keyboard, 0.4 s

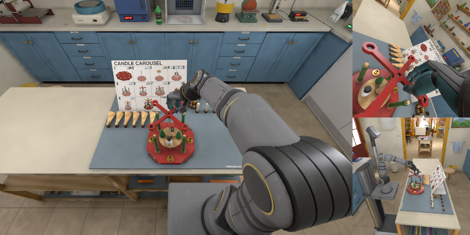R -8 463 409, -3 100 -1, -71 -1 71, 9, tips 12 29 104, 19 50 105, 6 50 105. Base. Head 0 52. Camera 721, 0 78 62, 100 0 0

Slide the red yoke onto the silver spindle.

> f32 w6 x9
